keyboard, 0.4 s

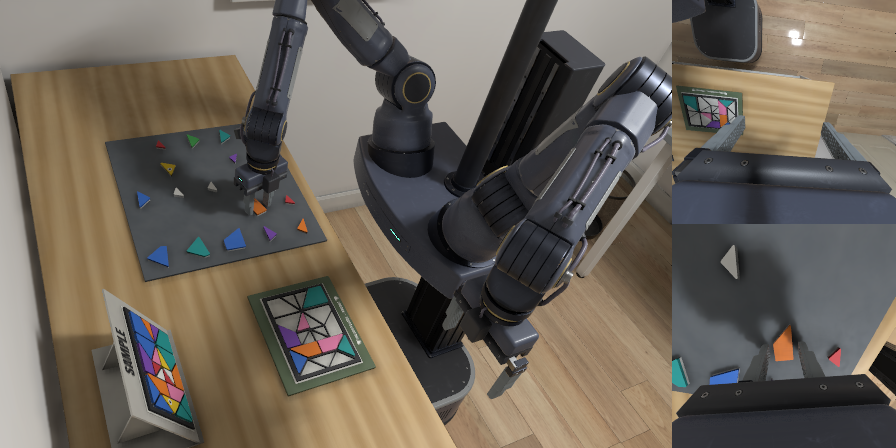R -17 978 981, 0 100 0, 74 0 68, 40. L 323 728 473, 0 100 0, 43 0 -90, 110. Base. Camera 1000, 12 71 69, 99 -16 0

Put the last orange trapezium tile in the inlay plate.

R> f1 x24
